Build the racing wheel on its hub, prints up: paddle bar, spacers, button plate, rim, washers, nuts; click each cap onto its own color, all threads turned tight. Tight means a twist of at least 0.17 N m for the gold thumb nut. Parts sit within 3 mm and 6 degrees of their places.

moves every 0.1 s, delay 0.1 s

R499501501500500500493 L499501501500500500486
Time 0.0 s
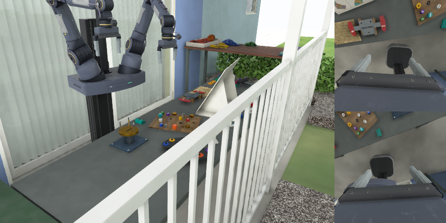C523 R430560578500600500427500432110e360492612 L503583645500600500426500432110e477493711

R498504498500501500500 L502503501500497500500
R496508494500503500500 L505507502500492500500
R492517486500506500500 L512514504500483500500
R487526478500510500500 L519522506500474500500
R484534471500512500500 L524528507500467500500
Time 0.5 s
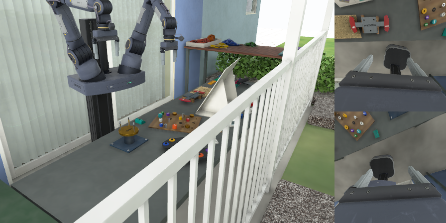C523 R426568571500600500420500440103e361493611 L509590647500600500448500415096e479493709

R482537468500513500500 L526530507500464499500
R481539466500514500500 L527531507500463499500
R481539466499515500500 L527531507499463499500
R481540466499515500500 L527531508499462500500
R481539466499514500500 L527530508500462500500
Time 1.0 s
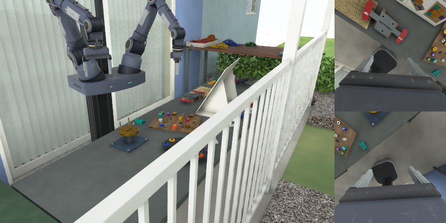C523 R417588553500600500408500462103e365496602 L523605650500600500513500401096e486497700

R481539466500514500500 L528530508500462500500
R482538467499514500500 L527531508500463499500
R482539467499514500500 L527531508500463499500
R481539466499515500500 L527531508500463500500
R482538467500514500500 L525530507500468500500
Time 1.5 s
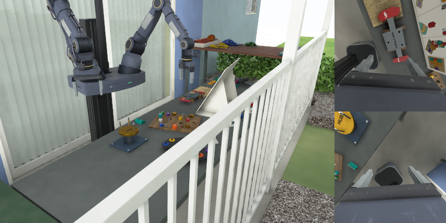C523 R408607535500600500401500486103e371504589 L538621654499600500571501429096e495505688

R484535469499513499500 L521529506500475499500
R486529475499511499500 L514523504500484499500
R490519484499507500500 L507516503
R495510492500504500500 L503509502499498500500
R498504497
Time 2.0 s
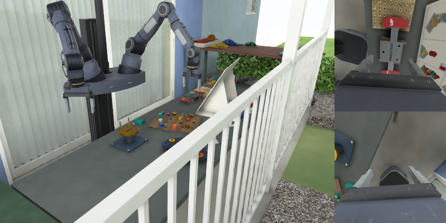C523 R404618525500600500400500500103e374512580 L543630656500600500583500445096e501512683

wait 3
L499501501
hold
R500501502
hold
hold
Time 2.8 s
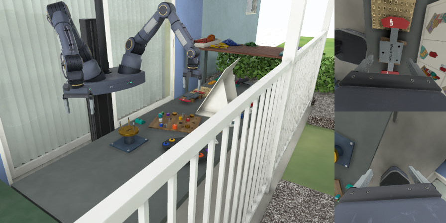C523 R404618525500600500400500501103e374512579 L543630656500600500583500445096e501512683

R499500501
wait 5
L500508501
L500516500
L500525500
L500529500
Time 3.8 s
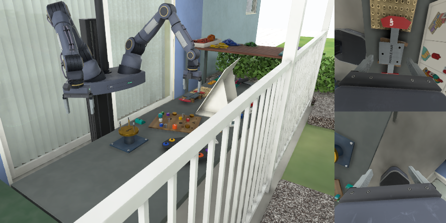C523 R404618525500600500400500501103e374512580 L543635655500600500583500445096e503515681

L500523501500500499500
L500515501
hold
L500502501500500500500
hold
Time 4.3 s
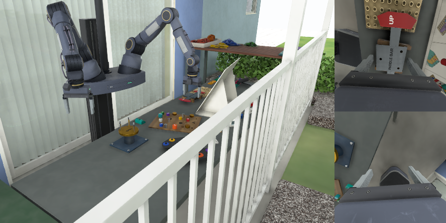C523 R404618525500600500400500501103e374512580 L543642656500600500583500445096e506519679

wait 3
L499501501
hold
L499501501
hold
hold
L499501501500500500460
L499501501500500500460
L500501500500500500460
L500500500500500500460
L500500501500500500490
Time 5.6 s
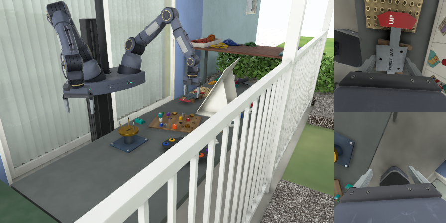C523 R404618525500600500400500501103e374512580 L543642656500600501583500445081e506519678

L499500501500500500490
L499497501500500500490
L499491501
L499482499499502500500
L497474494499506500500
L493470486500515500500
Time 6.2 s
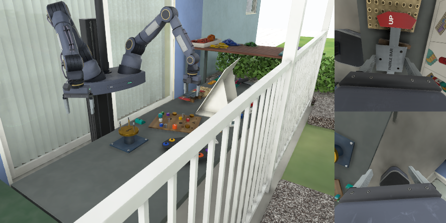C523 R404618525500600500400500501103e374512580 L543636655500600500581500442081e503515681

L488472477500524500500
L484476470500532500500
L483480467500535500500
L482481465500536500500e495496499
L482481465500537500500
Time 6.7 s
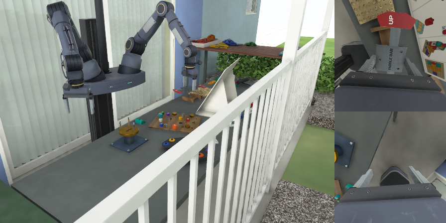C523 R403618525500600500400500501103e374512580 L536624641500600500546500411081e498510681

L482481465500537500500
L482482465500536500500
L482482465500536500500
L483483467500534500500
L486485473499529501500
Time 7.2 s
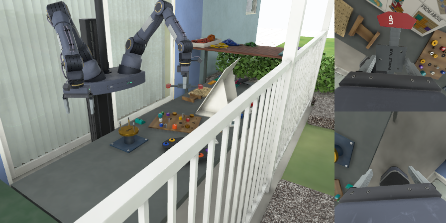C523 R403618525500600500400500501103e374512580 L527614621501600500477501403081e496510677

L490489481500521501500
L494495491500511500500
L497498496
L499500500499501500500
hold
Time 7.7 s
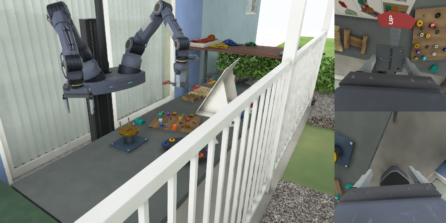C523 R403618525500600500400500501103e374512580 L524611616500600500458500409081e496511676

hold
B502500497
B508499487
B516498472
B524496457
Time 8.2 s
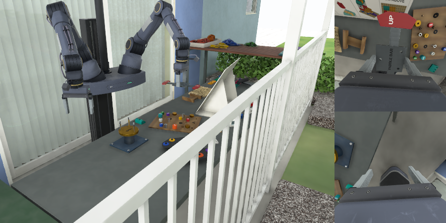C523 R401618524500600500400500503103e372512578 L523610612500600499456499410081e497511670

B531495445
B537494436
B542493427
B544492422
B544491421
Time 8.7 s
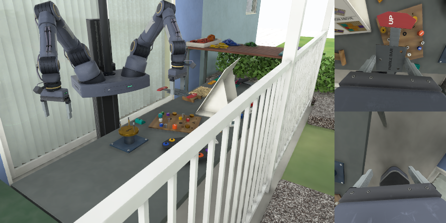C523 R372618510500600500404500527103e357512571 L512611565500600500435500424081e501511631

B542492426
B539493432
B535494438
B528495451
B520497464
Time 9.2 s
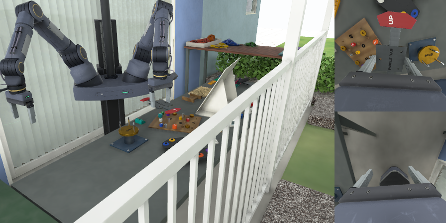C523 R341618505500600500413500549103e341512567 L490611526500600500419500441081e495511592

B511499480
hold
hold
hold
hold
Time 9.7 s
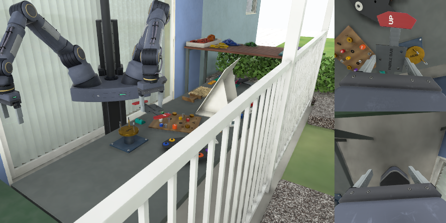C523 R337618505500600500414500552103e339512567 L487610521500600500417500444081e493511587

hold
hold
hold
L500500498500504500500
L499500493500510500500
L497501486500518500500
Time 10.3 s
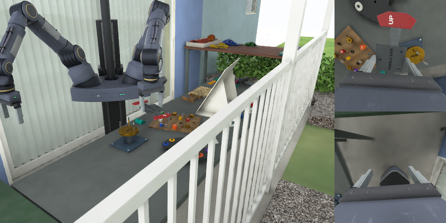C523 R337618505500600500414500552103e339512567 L486611519500600500414500449081e494512586

L496500479500526500500
L495500474500532500500
L495500473499534500500
L494501473499534500500
L494500472499534500500
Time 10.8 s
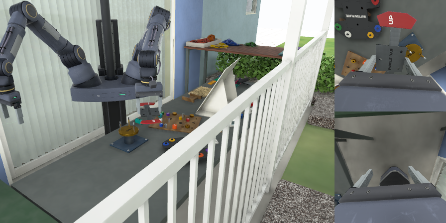C523 R337618505500600500414500552103e339512567 L484611506500600500400500501081e494521577

L495500473500534500500
L495501473500534500500
L495504477499530500500
L496506482499523500500
L498507490499514500500
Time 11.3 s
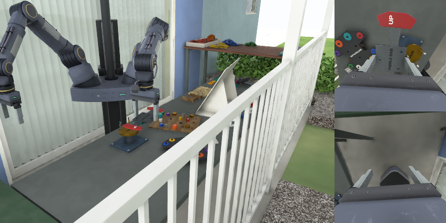C523 R337618505500600500414500552103e339512567 L482611494500600500413500549081e491532569

L499507496500507500500
hold
hold
L501500501
hold
hold
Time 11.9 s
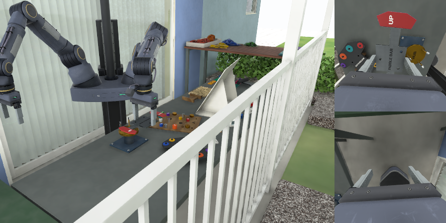C523 R337618505500600500414500552103e339512567 L481614492500600500418500557081e491535567

hold
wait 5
L493500508
L484500515
L472500525
L464501532500499500500
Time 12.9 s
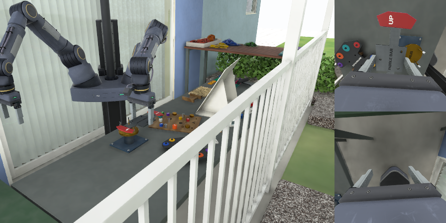C523 R337618505500600500414500552103e339512567 L475614497500600500418500557081e490530570

L465502532
L471504527
L482508518
L490511511
L497512505
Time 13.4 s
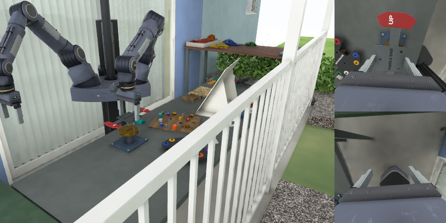C523 R337618505500600500414500552103e339512567 L462617508500600500417500556081e487523573

L500510502
L501507501
L501505501
L500503501
hold
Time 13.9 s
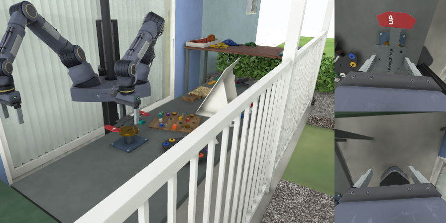C523 R337618505500600500414500552103e339512567 L462620508500600500417500556081e487524572

hold
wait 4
L501501501
L501503501
L501505501
L501506501
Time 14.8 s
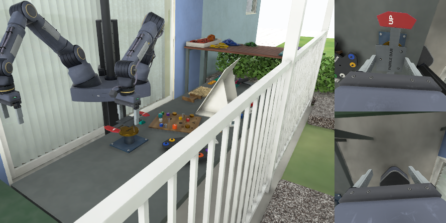C523 R337618505500600500414500552103e339512567 L462621508500600500417500556081e487525572

L501506502
L500506501499500500500
L500506501
L500505501
L501505501
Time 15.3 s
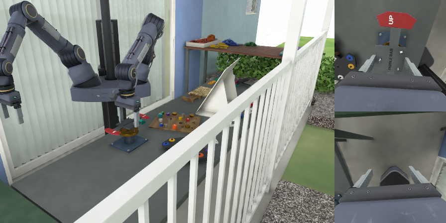C523 R337618505500600500414500552103e339512567 L462624508500600500417500556081e487526571

L501506501
L501506501
L500506501
L500506501
L501506501
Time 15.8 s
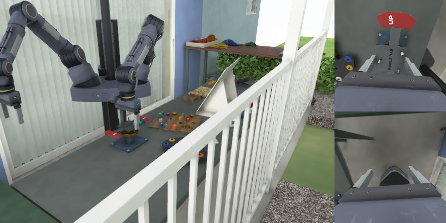C523 R337618505500600500414500552103e339512567 L462627508500600500417500556081e487527570

L501505501
L501505501
L500506501
L500506501
L500506501e503505498
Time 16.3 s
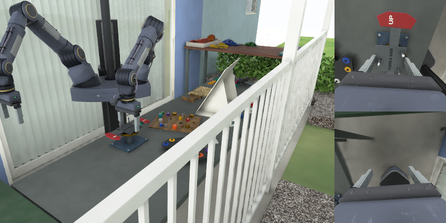C523 R337618505500600500414500552103e339512567 L462630508500600499417500556081e486528569

L501506502
L501506502
L501505501
L500500501
hold
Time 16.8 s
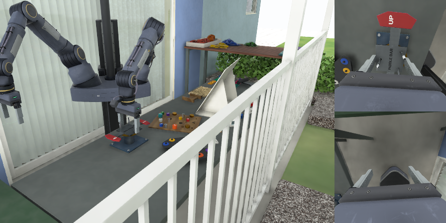C523 R337618505500600500414500552103e339512567 L462631508500600500417500556081e487530569

hold
hold
hold
L501500501
L501501501500500500513
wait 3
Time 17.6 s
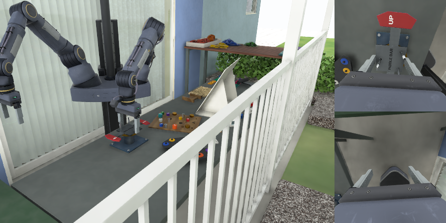C523 R337618505500600500414500552103e339512567 L462631508500600500417500556094e487530569

L500500501
L500496501
L500490501
L501478501
L501467502
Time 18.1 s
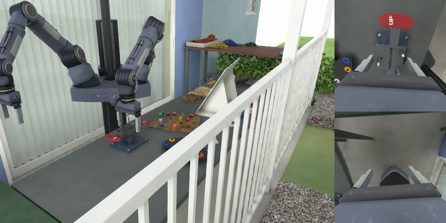C523 R337618505500600500414500552103e339512567 L462627508500600500417500556094e487527570

L506464507500502500500
L512469515500504500460
L523480526500507500460
L532491535500510500460
L538498541500512500500
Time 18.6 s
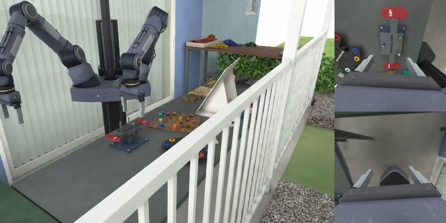C523 R337618505500600500414500552103e339512567 L470613518500600499423501564087e495516582

L539500543501512500460
L540500544501513500460
L540501544500513500465
L539502543500513500500
L539504543500512500500
